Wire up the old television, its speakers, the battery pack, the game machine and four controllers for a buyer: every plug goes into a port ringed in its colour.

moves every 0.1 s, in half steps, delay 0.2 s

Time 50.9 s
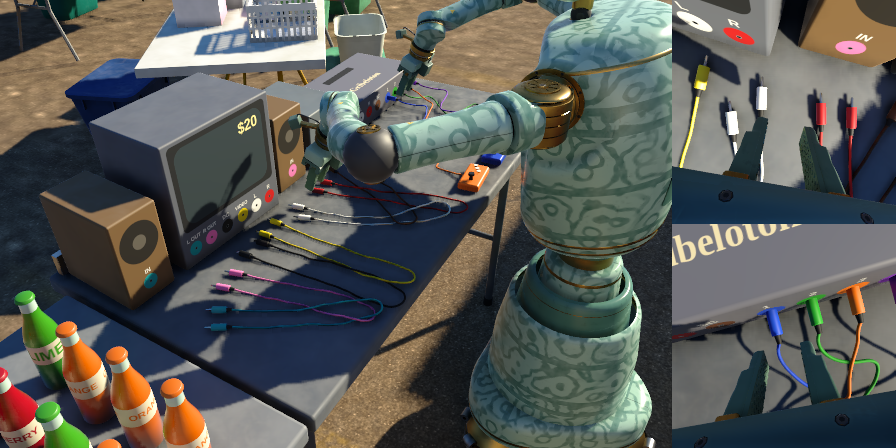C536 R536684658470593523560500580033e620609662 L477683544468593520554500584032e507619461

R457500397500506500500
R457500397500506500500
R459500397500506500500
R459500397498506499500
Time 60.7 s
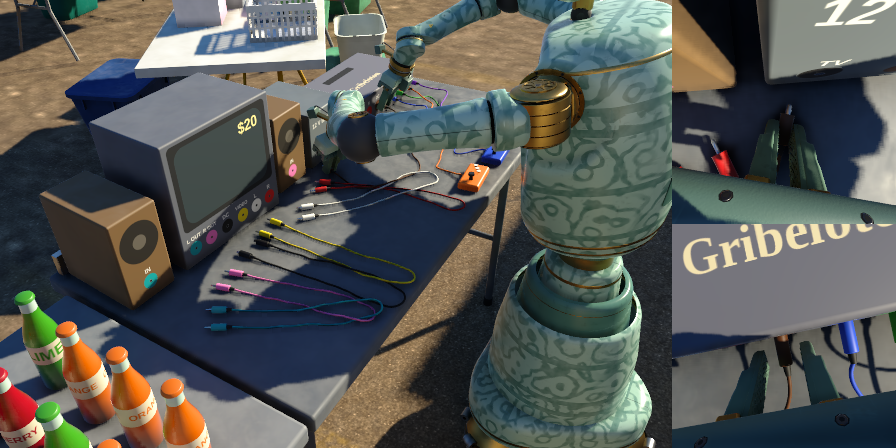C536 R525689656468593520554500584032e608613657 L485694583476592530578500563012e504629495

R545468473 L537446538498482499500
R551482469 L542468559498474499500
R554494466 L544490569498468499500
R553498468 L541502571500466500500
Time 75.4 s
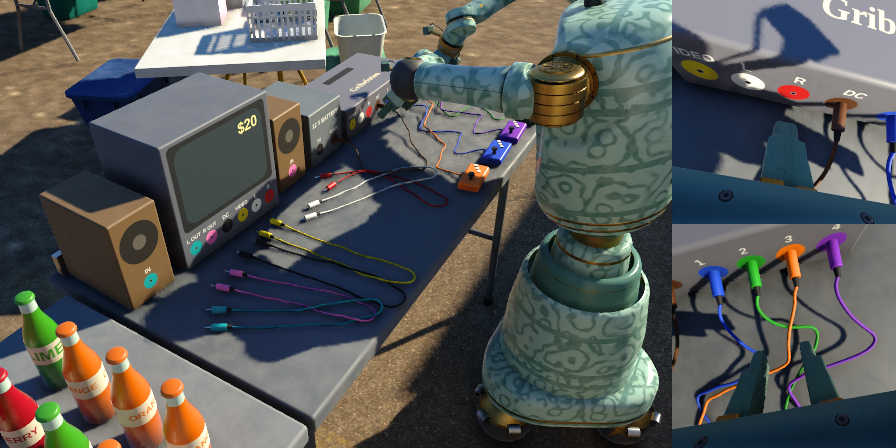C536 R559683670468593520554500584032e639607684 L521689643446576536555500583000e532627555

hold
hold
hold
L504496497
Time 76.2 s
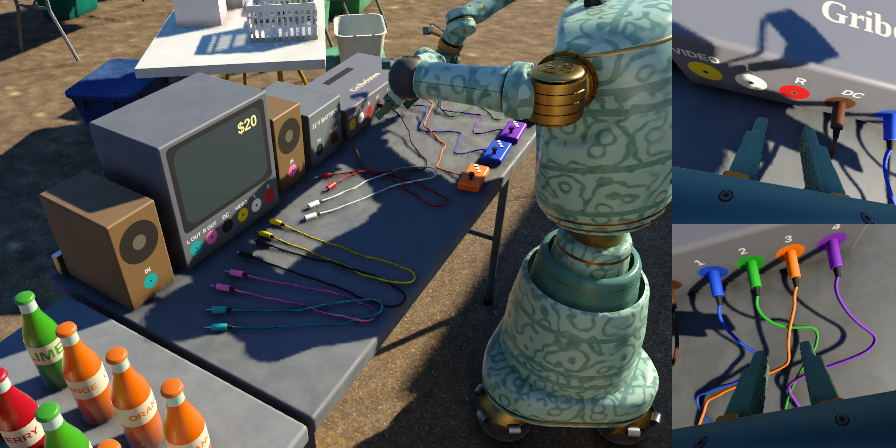C536 R559683670468593520554500584032e639607684 L522685640446576536555500584032e530624553

L455492406496472494500
L450498402496470494500
L447500403498470495500
L447502403499472493500
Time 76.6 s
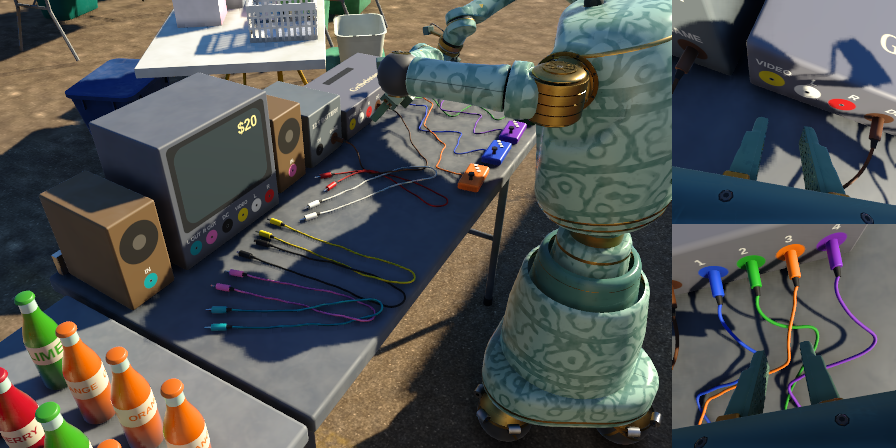C536 R558683670468593520554500584032e639607684 L514682623444579525540499592032e523619542

L448502401497472492500e477484433
L447500403496470494500
L449500404496470494500
L449502404496472494500
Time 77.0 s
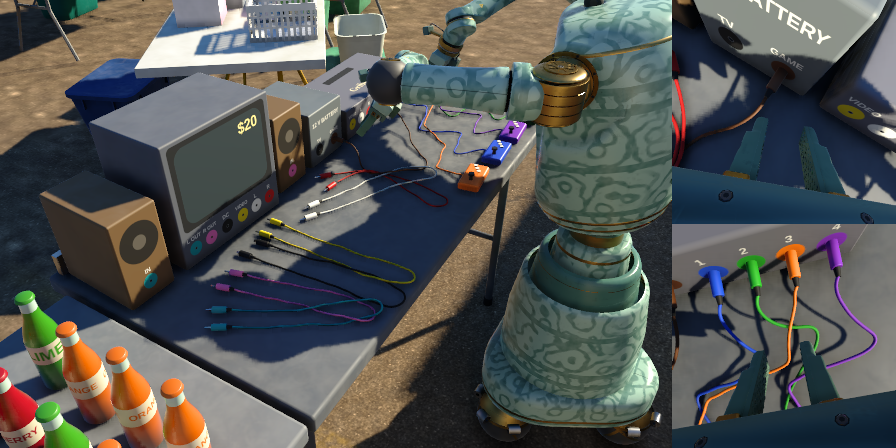C536 R558683670468593520554500584032e639606684 L503683603443581513520498598032e518617528

L449502404498472495500
L452500407498472495500
L462500423498478495500
L471498446497484496500
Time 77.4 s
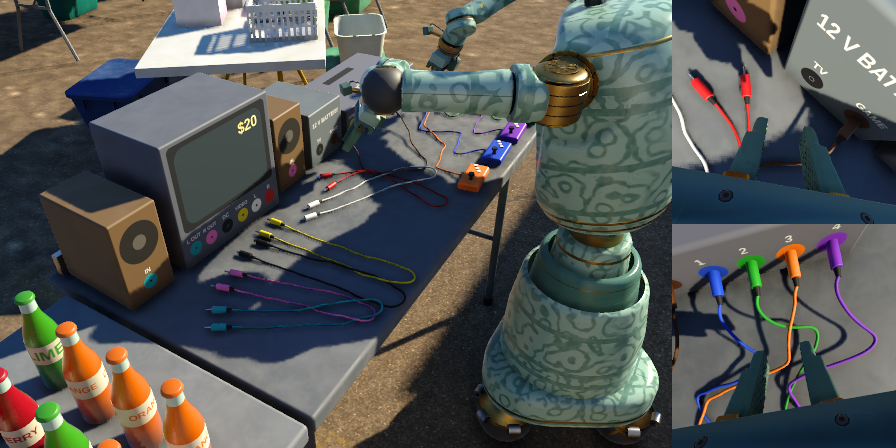C536 R559683670468593520554500584032e639606684 L491683582446584500498499600032e516616513

L485498472
L495498491498496499500
L501500498
hold
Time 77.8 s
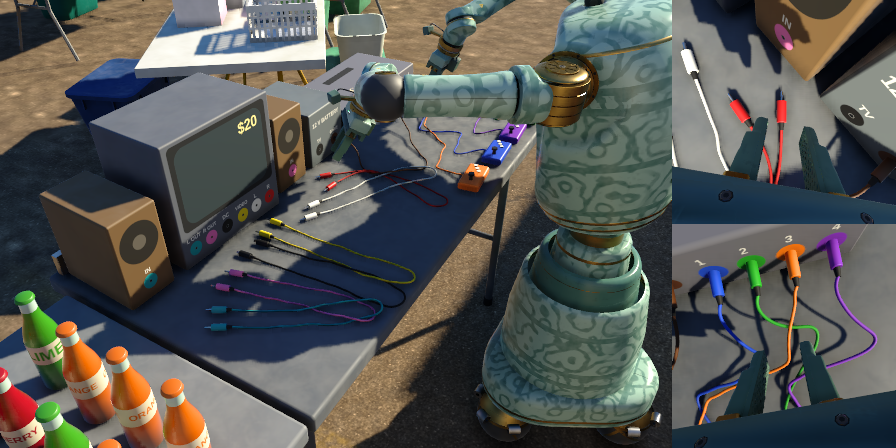C536 R559683670468593520554500584032e639606684 L488683576448585496493500600032e516615508

L498502499
L490518497502498501500
L478538496502494501497
L472552493500494500500
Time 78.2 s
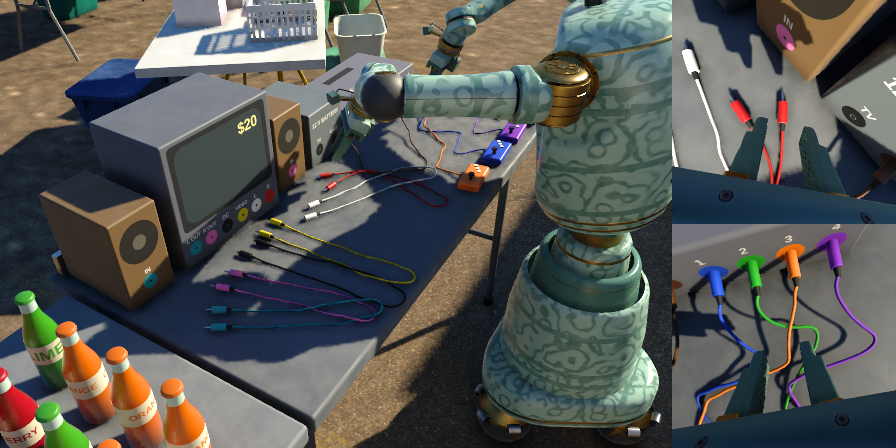C536 R559683670468593520554500584032e639606684 L488685576448585496492500600032e516616508

L473554496500496500500
L481548497e501522512
L490538502
L496520503
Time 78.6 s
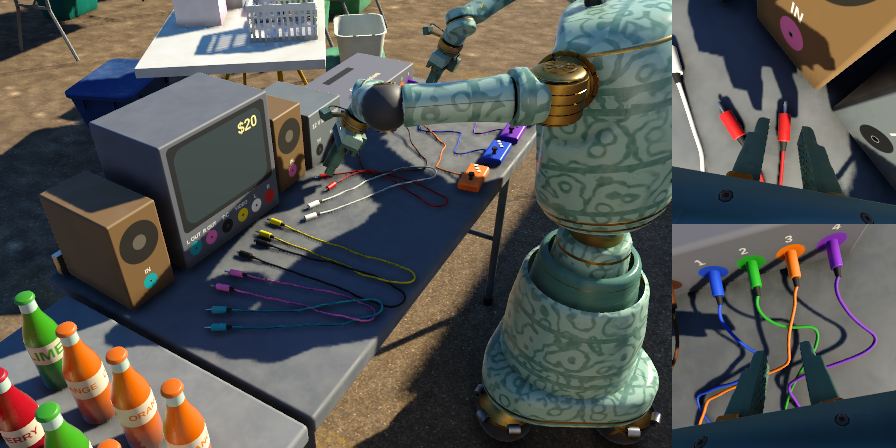C536 R559683670468593520554500584032e639606684 L482697575448585494489500599029e516622510

L500506500
L500506500500500500471
hold
L498506504503500499500
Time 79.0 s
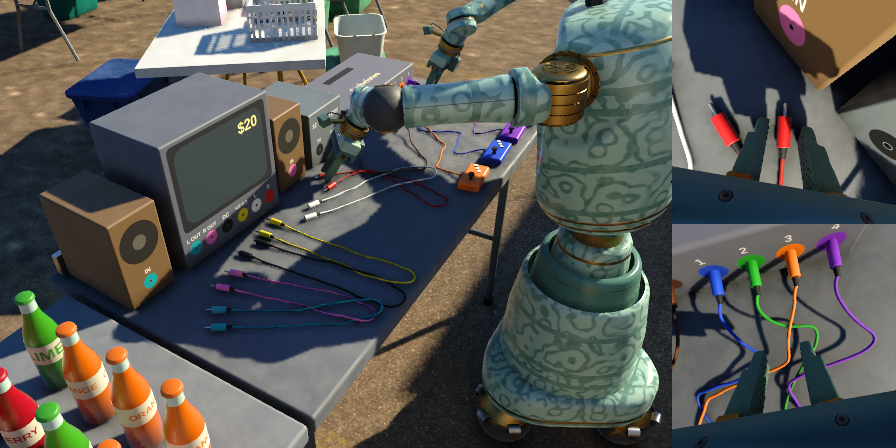C536 R559683670468593520554500584032e639606684 L482697575447585493488501599012e516623511

hold
L500492500
L502464501
L509438513502504501500
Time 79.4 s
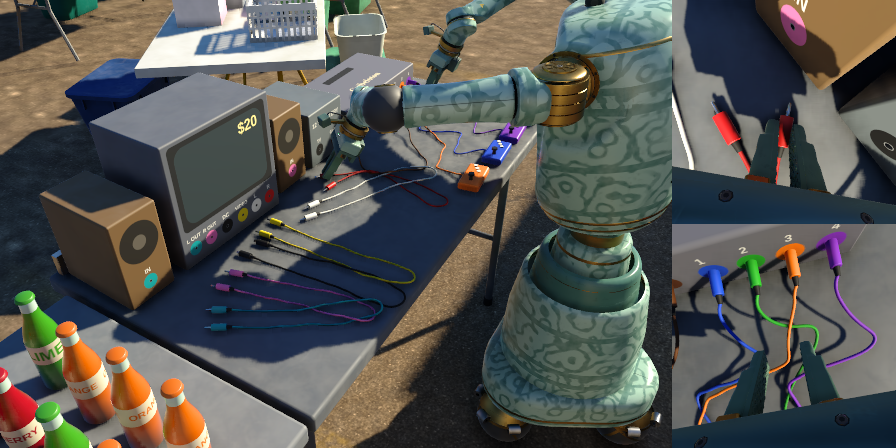C536 R559683670468593520554500584032e639607684 L482697576448585494488501599012e516623511

L527428536500512500500
L542444561500518500500
L550470580500524500500
L556490590500528500500
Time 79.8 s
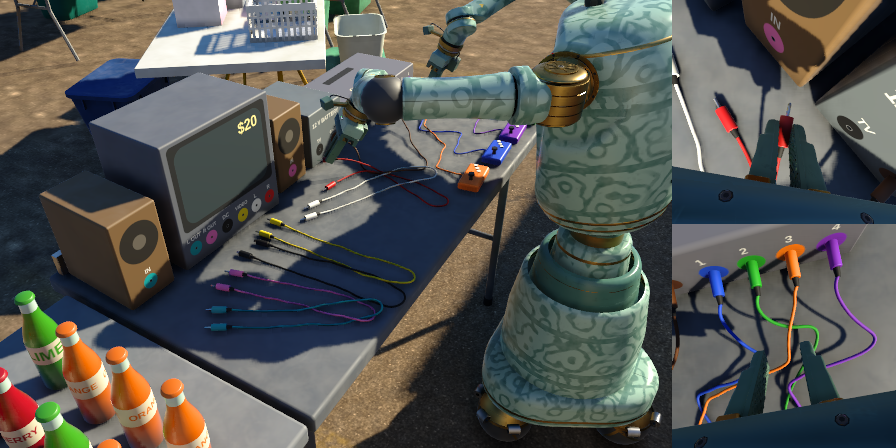C536 R559683670468593520554500584032e639606684 L486685582447585498496500600012e516617513

L559498593500530500500
L559498593502528501500
L559498593502528501500e517502566
L559496593501530498500
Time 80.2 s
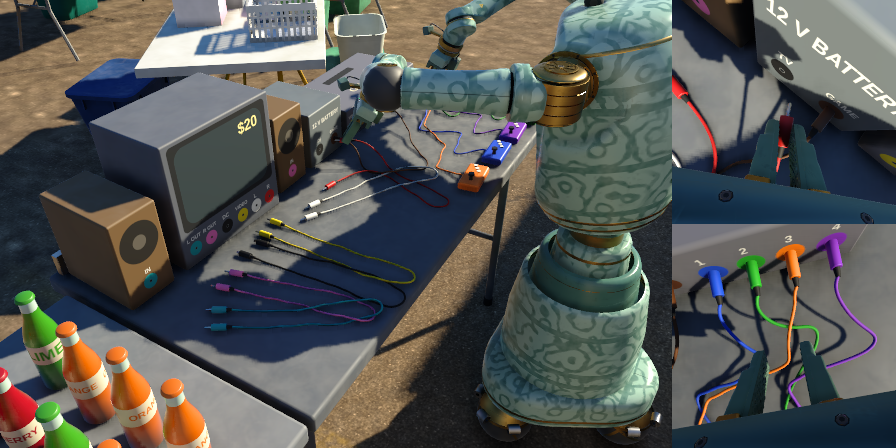C536 R559683670468593520554500584032e639606684 L500684604448585509518500598012e518618527

L559496593501530498500
L559498593502528501500
L557498593502528501500
L557500593502530501500
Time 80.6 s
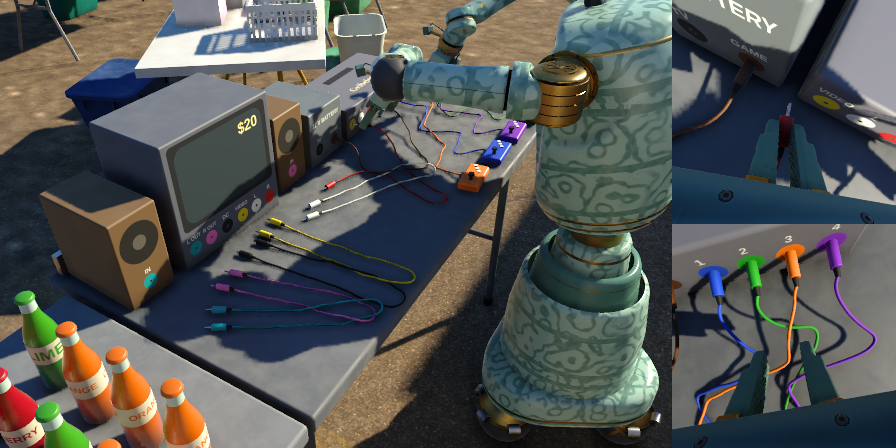C536 R559683670468593520554500584032e639606684 L511684621451585518536500593012e523619541

L553504591502530501500
L540516578502524501500
L516528554503514499500
L498530526
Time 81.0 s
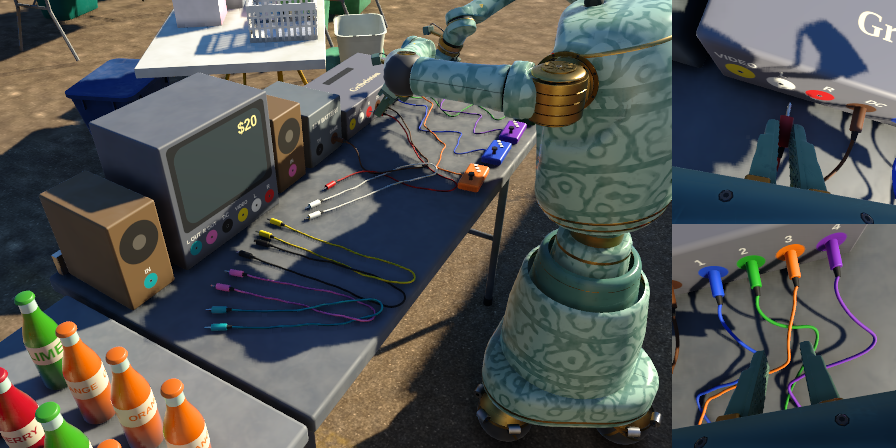C536 R559683670468593520554500584032e639606684 L522686641456585528554500584012e531624554

L494516508
hold
hold
L495500502499500502500
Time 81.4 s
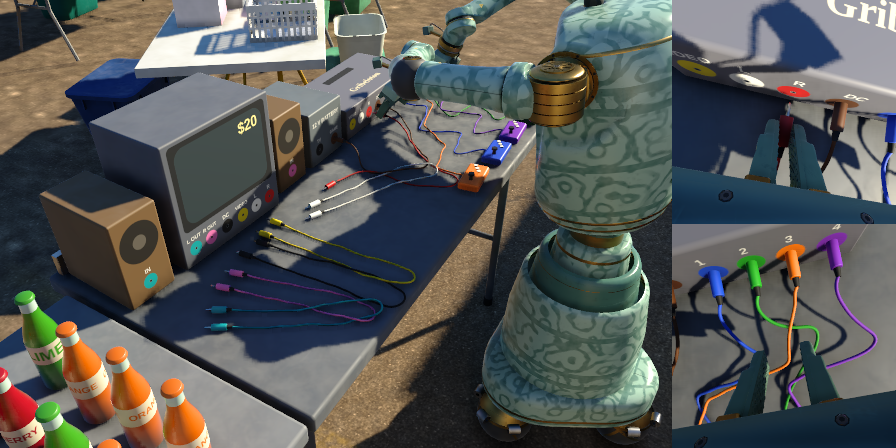C536 R559683670468593520554500584032e639606684 L521689643457585529555499583012e533627556

L489498508
L485498513
L481498511e508496511
L481500511
L480498513
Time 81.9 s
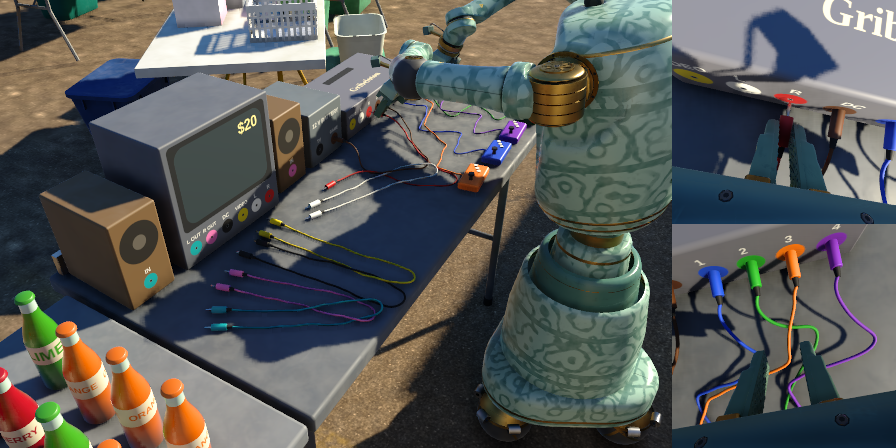C536 R559683670468593520554500584032e639606684 L518689645456585529555500583012e535627558

L479498512
L478498514
L481500511
hold
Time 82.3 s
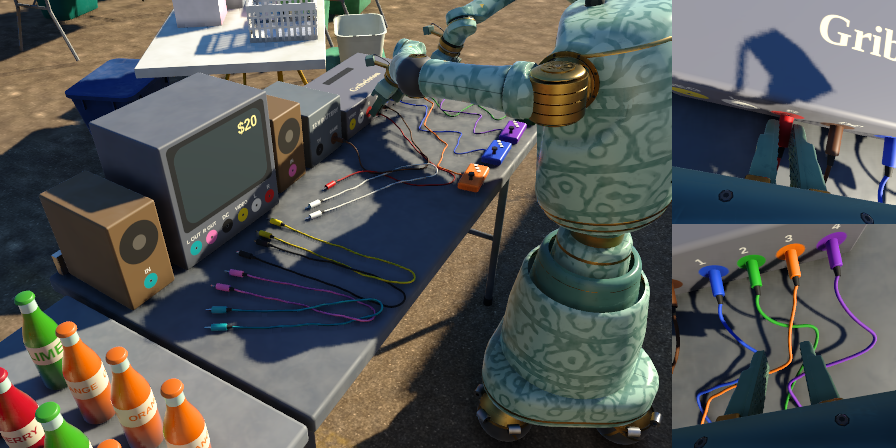C536 R559683670468593520554500584032e639606684 L516689646457586528555500583012e536627560

hold
L492498503
L501498498
L504498497
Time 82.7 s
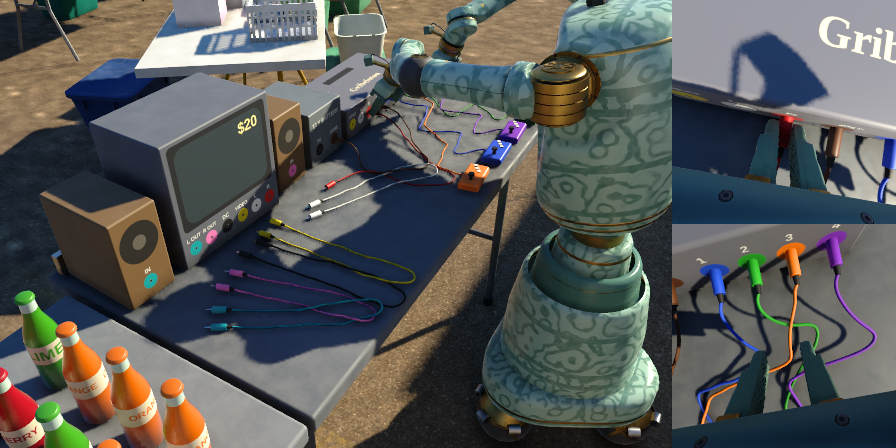C536 R559683670468593520554500584032e639606684 L516689647457586528555501583012e536627560

hold
hold
hold
L503498499500500500520
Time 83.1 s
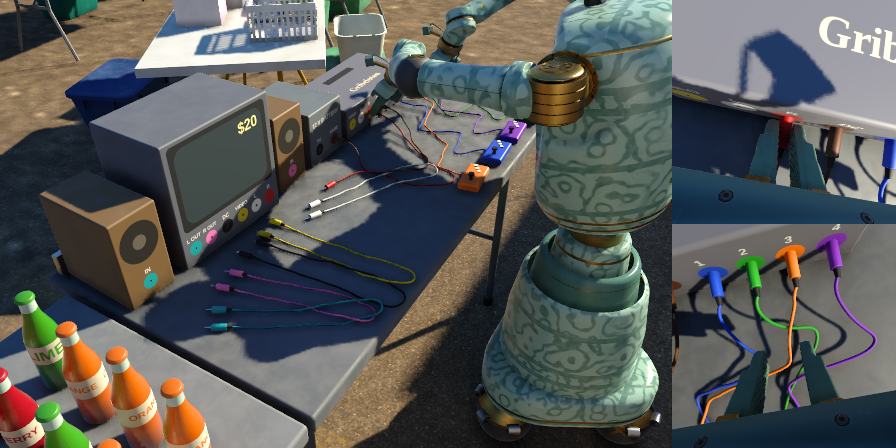C536 R558683670468593520554500584032e639606684 L516689647456585529555500583012e535627559

hold
hold
hold
L502496496
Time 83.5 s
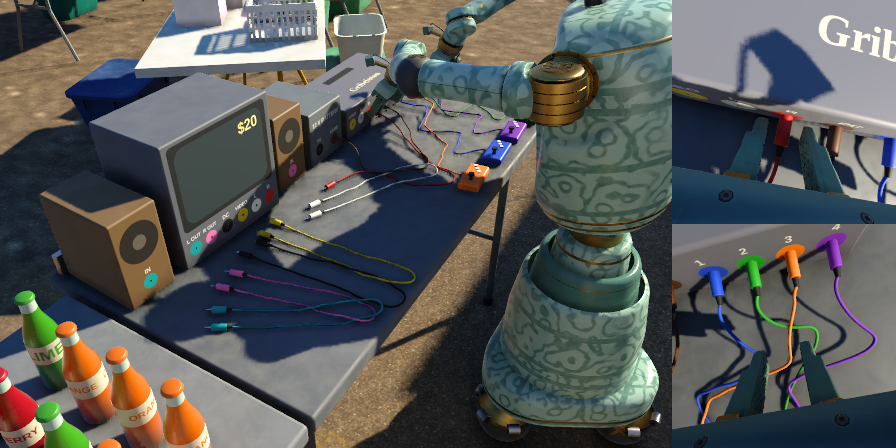C536 R559683670468593520554500584032e639606684 L516689646456585529555500583032e536627559

L509476487
L514456471500498500500
L502458445501486498500
L485476421500472496500
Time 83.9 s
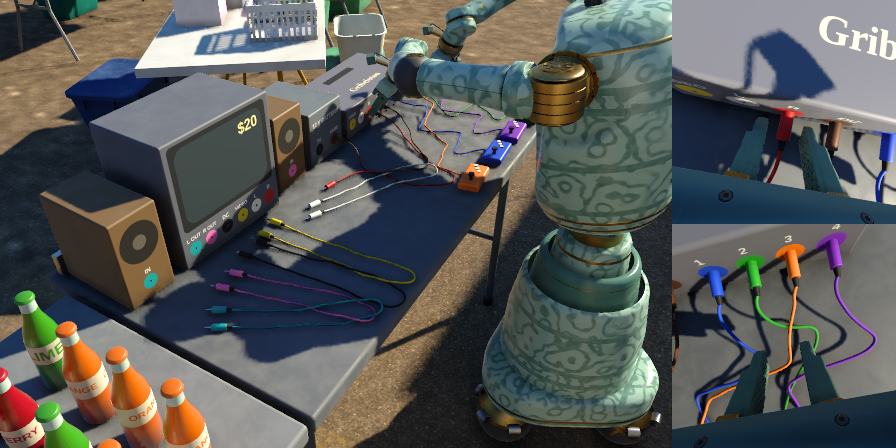C536 R559683670468593520554500584032e639606684 L518684642456585528554500584032e533624556

L470492407498464495500e462474446
L463498402498464495500e465476445
L463502399498462495500e467480439
L463500399498462495500
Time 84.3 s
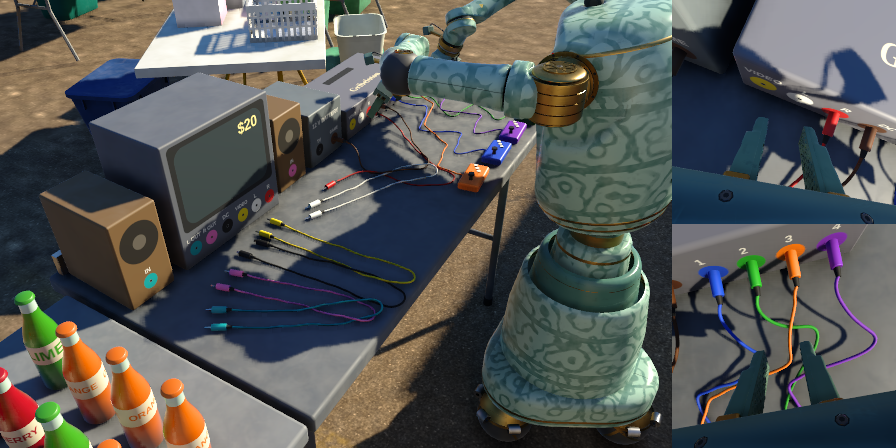C536 R559683670468593520554500584032e639607684 L513682626453586519536498593032e525619545

L461502398498462495500
L461502398498462495500
L463502397499462493500
L463502397499462493500
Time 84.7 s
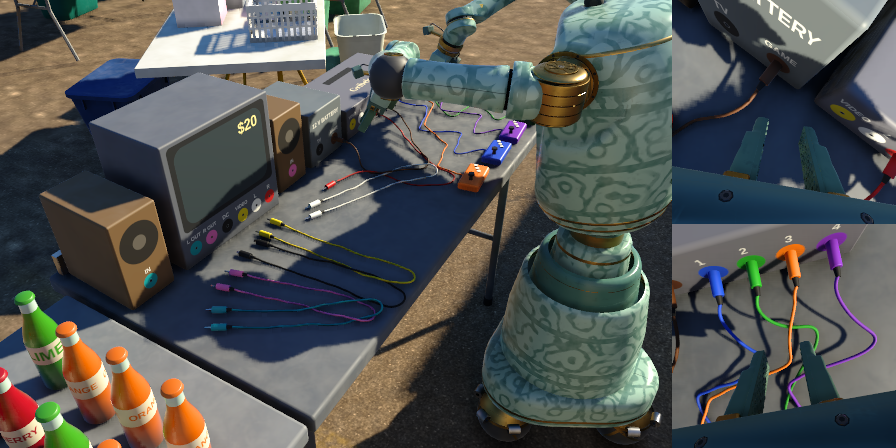C536 R559683670468593520554500584032e639607684 L504682603453588506507497600032e519616532

L463500399498462495500
L463502399498462495500
L464502400498464495500
L464500400498464495500
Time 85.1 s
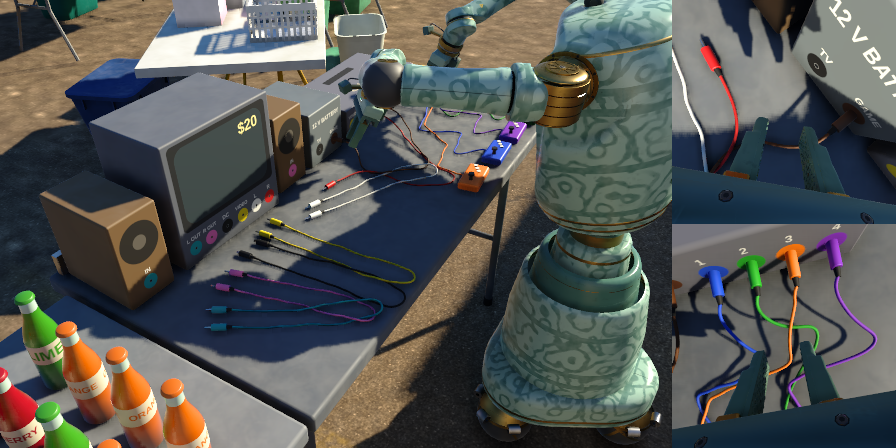C536 R559683670468593520554500584032e639607684 L497683586456590495483497599032e516614517

L464500400498462495500
L464500400498462495500
L465500403498464495500
L466500405500466496500
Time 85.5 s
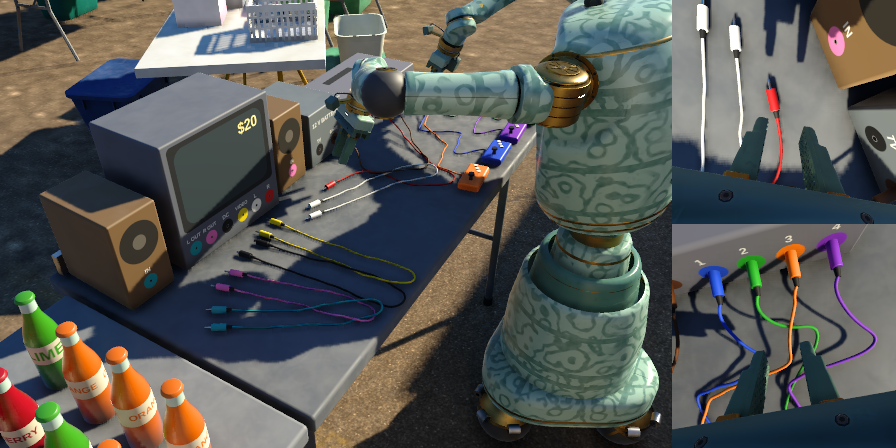C536 R559683670468593520554500584032e639607684 L489683565463591484458499591032e516613503

L472500422500470496500
L480500441500476496500
L489500468
L497500487
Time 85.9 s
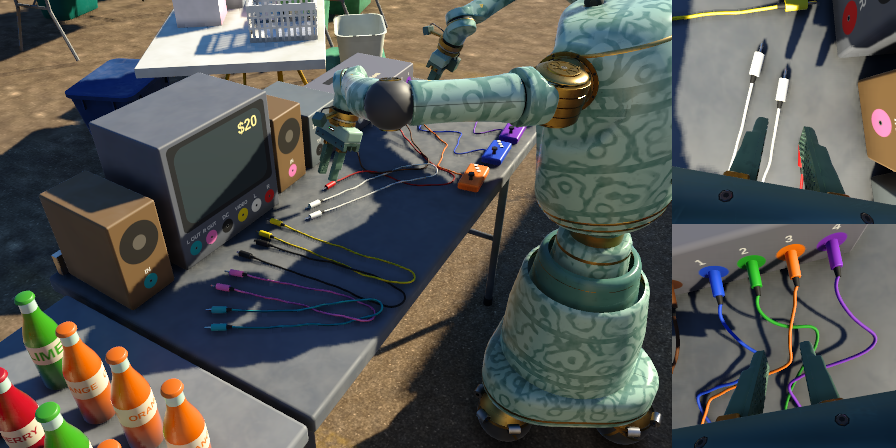C536 R559683670468593520554500584032e639607684 L483683549470593477439500580032e517613493

hold
hold
L491518491499500502497
L479538483
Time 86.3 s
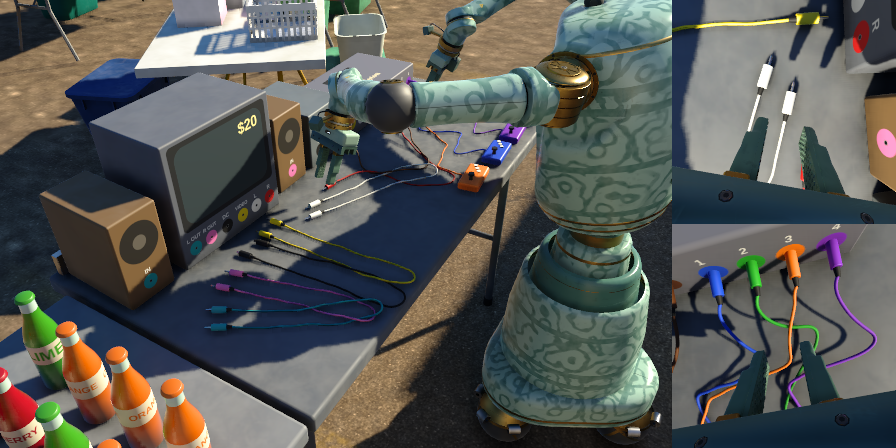C536 R559683670468593520554500584032e639607684 L482684547471593477438500579031e517613492

L472554480499502502497
L475556483
L484548492
L490538497
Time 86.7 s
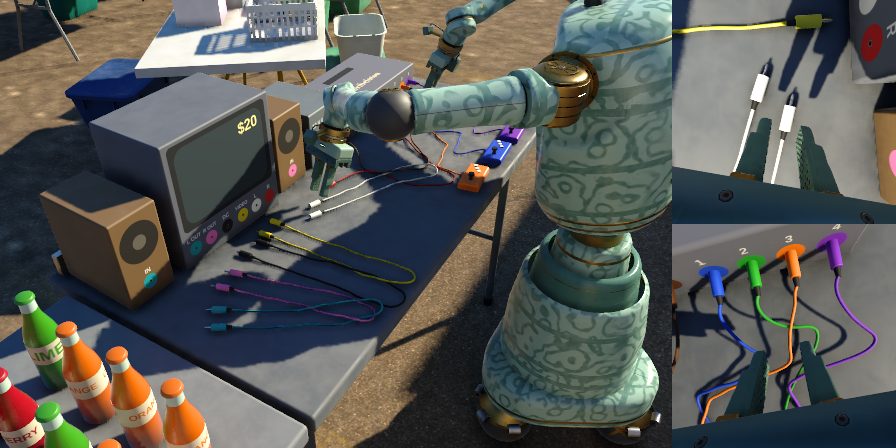C536 R559683670468593520554500584032e639607684 L477695543470592476439501579026e517618492

L496522500
hold
hold
L502504501500500500474
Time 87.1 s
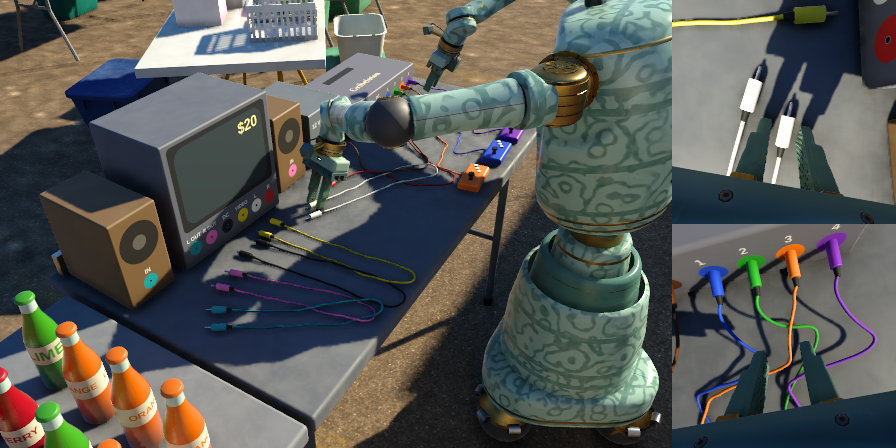C536 R559683670468593520554500584032e639607684 L476698544470592476439500579026e517621493

hold
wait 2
L500500500
L499476502e500480496
L502446505500502500500
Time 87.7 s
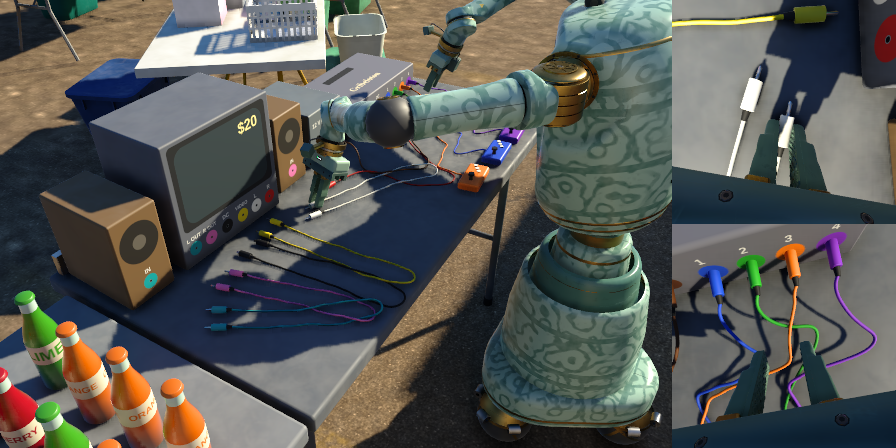C536 R559683670468593520554500584032e639607684 L476698544470592476439501579012e517621493

L512430521500508500500
L524436538500516500500
L533460561500526500500
L540484578500532500500
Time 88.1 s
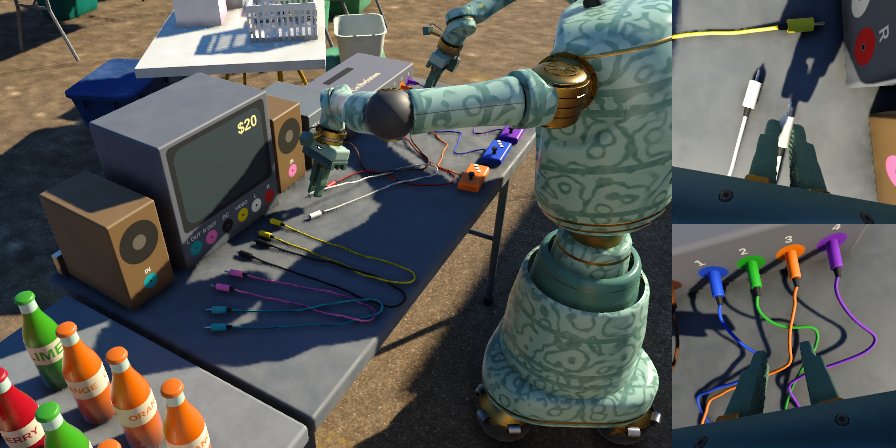C536 R559683670468593520554500584032e639607684 L477688546468592478442500582012e517615493

L544496586500536500500
L546498587500538500500
L546498587501538498500
L548498588503536499500
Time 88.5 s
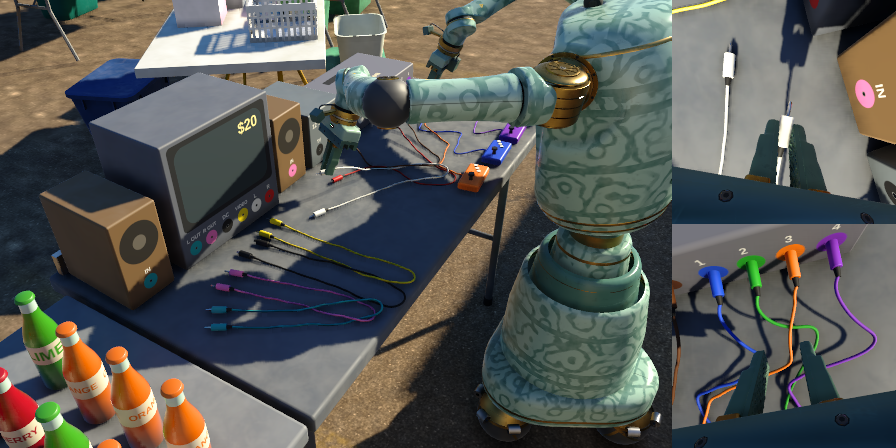C536 R559683670468593520554500584032e639607684 L486684562464592485463501593012e516614502

L547498590503536499500
L547498590502536501500
L546496587502536501500
L546498587500538500500
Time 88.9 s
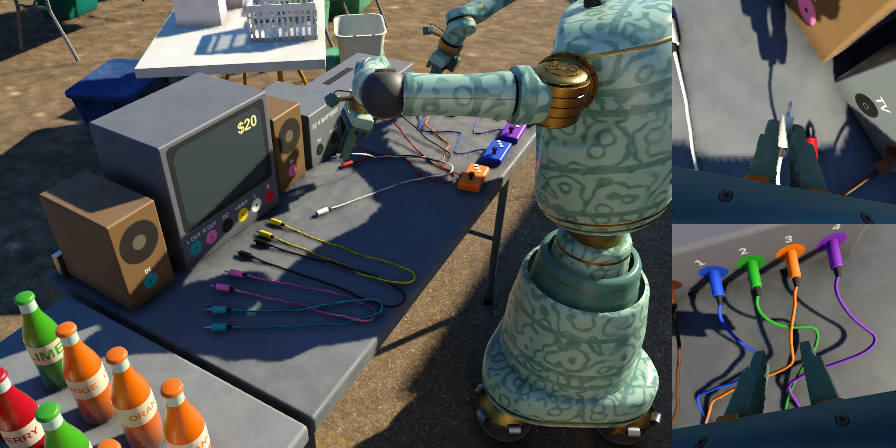C536 R559683670468593520554500584032e639607684 L495684581462592495488500599012e516615514

L548498588501538498500
L548498588503536499500
L548498588502536501500
L548498588502538501500
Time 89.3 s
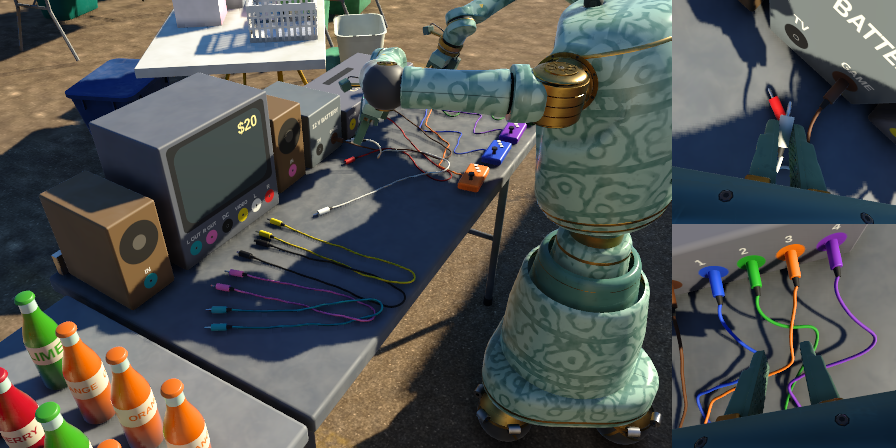C536 R559683670468593520554500584032e639607684 L505684599463593505515501599012e518617527

L548498588502538501500
L546498587503536499500
L534506581503532499500
L519514574503528499500
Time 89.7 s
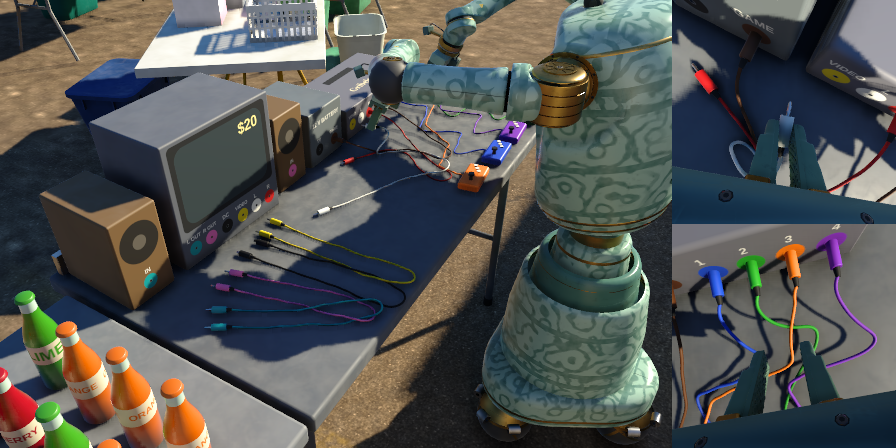C536 R559683670468593520554500584032e639607684 L515684618465593515540501591012e522620540

L495526555502518501500
L480528537
L480520517
hold
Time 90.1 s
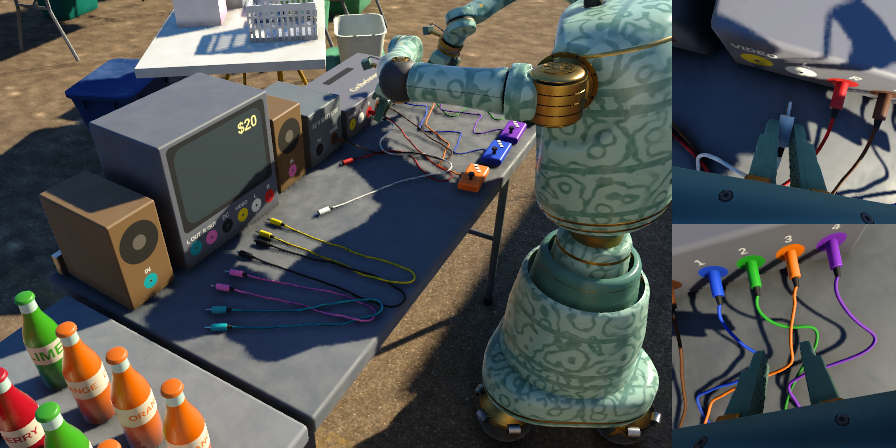C536 R559683670468593520554500584032e639607684 L518688632469593520555500583012e528626549

hold
hold
hold
hold
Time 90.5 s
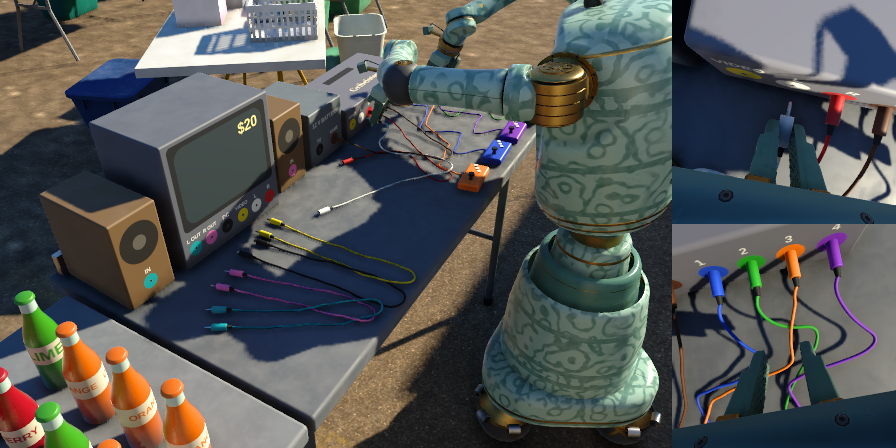C536 R559683670468593520554500584032e639607684 L516689633468593521555500583012e528627549

L498498499
hold
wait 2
L493500505
L484500510
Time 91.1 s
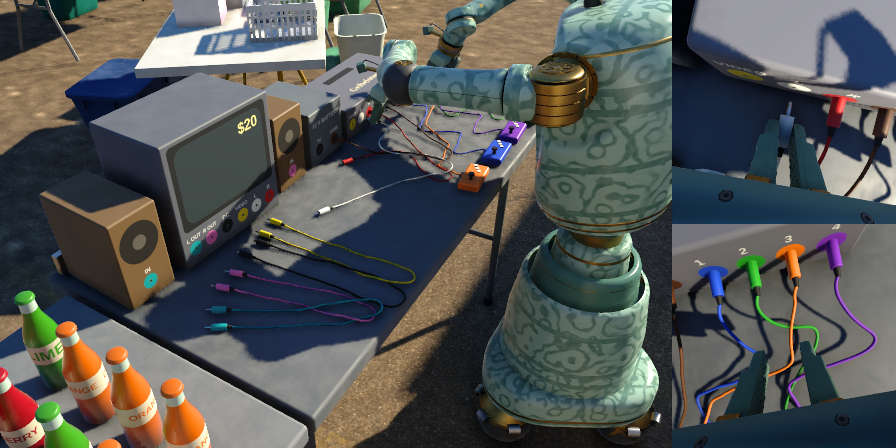C536 R559683670468593520554500584032e639607684 L516689633468593521555500584012e528627549

L480500513e509498513
L481500511e509496513
L481498511
L480500510
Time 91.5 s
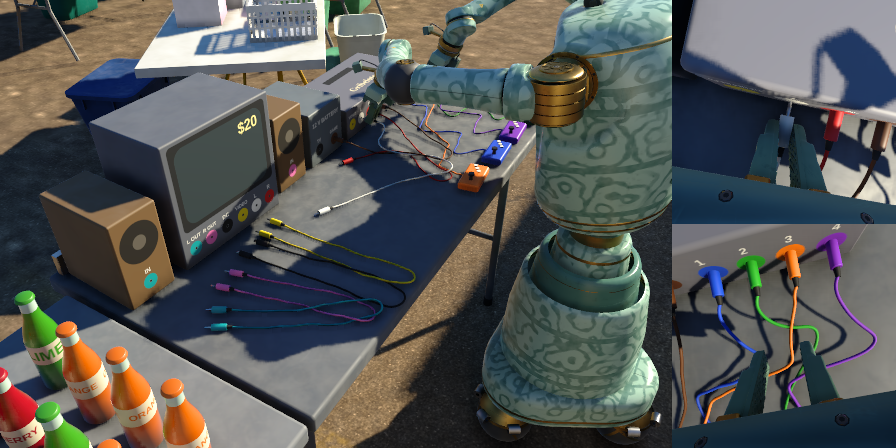C536 R559683670468593520554500584032e639607684 L512690636469593520555500583012e530627552

L475500515
L473500514
L476500513
hold
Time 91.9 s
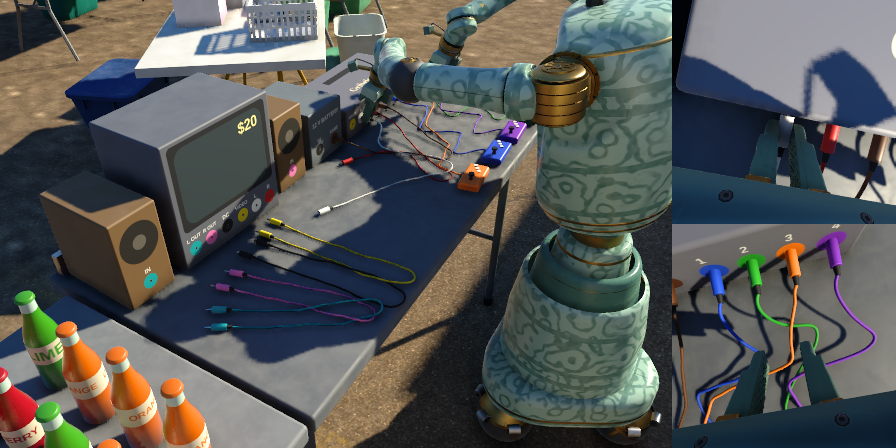C536 R559683670468593521554500584032e639607684 L510689637470594519555500583012e532627554

hold
L480502510
hold
L479500512
L478498514
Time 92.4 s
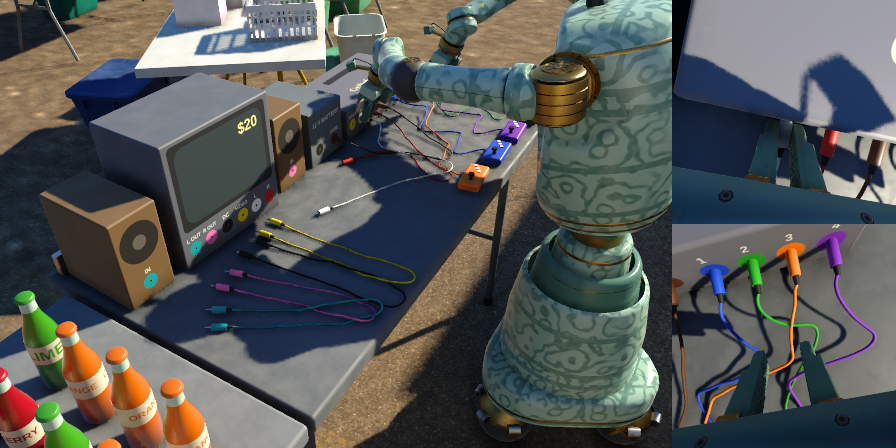C536 R559683670468592521554500584032e639607684 L510689637470594519555500583012e532628555

hold
hold
L479500512
hold
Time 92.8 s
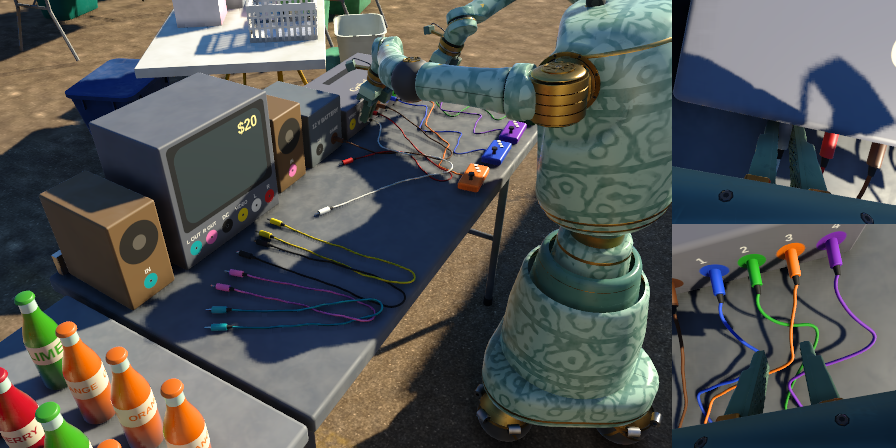C536 R559683670468593521554500584032e639607684 L510689637471594519555501583012e533628555

hold
L491500505
L501498498
L504498497
hold
L503498499
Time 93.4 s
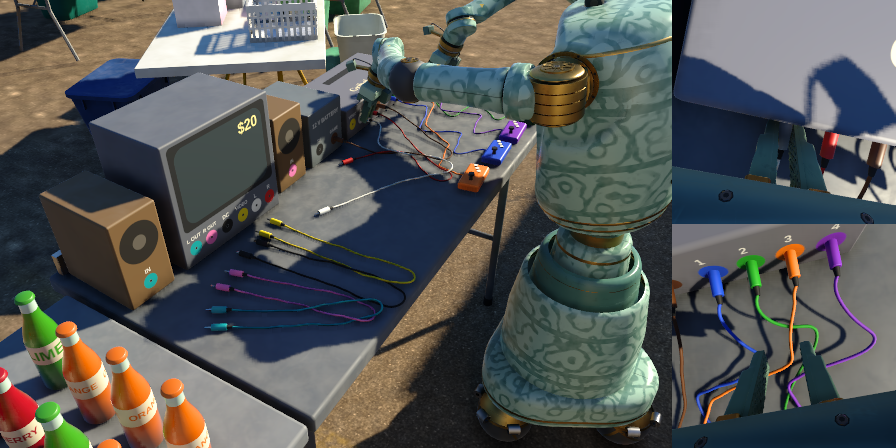C536 R558683670468593520554500584032e639607684 L510690637469593520555500583012e531627554

hold
L503498499500500500520
hold
hold
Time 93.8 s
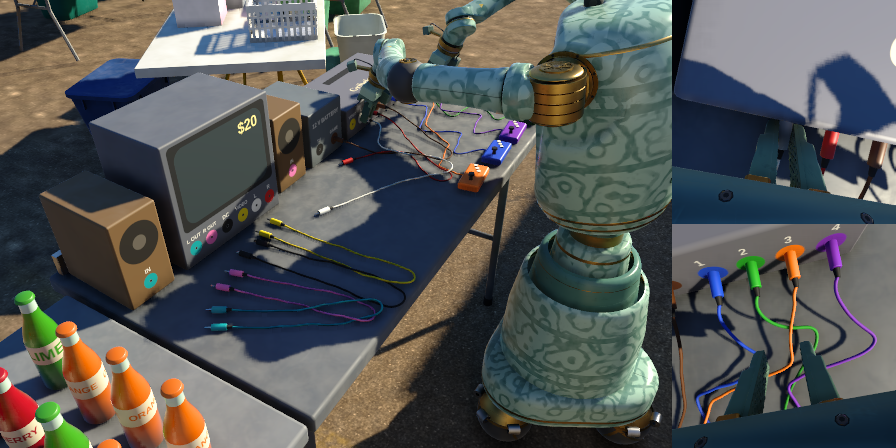C536 R558683670468593520554500584032e639607684 L510690637469593521555500583029e531627553

hold
L502496496
L511476487
L518458478500498500500
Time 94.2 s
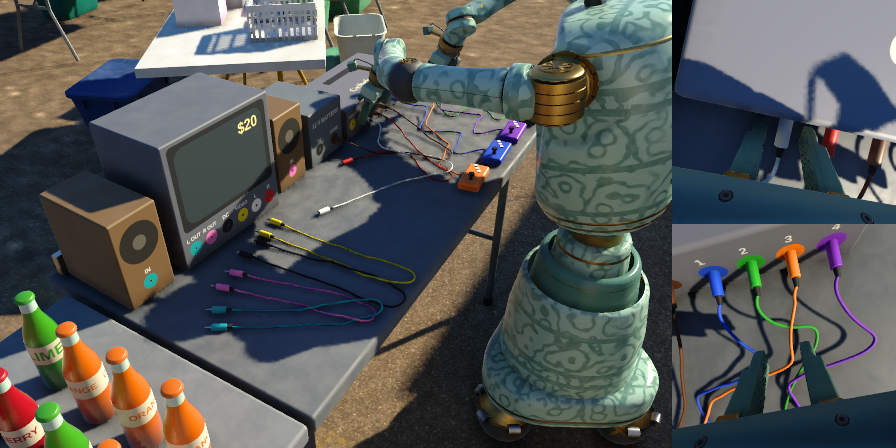C536 R559683670468593520554500584032e639607684 L510689637469593520555500583032e531627553

L512460466501486503500
L503476457500474504500
L493490450499466506500
L489498446499462506500
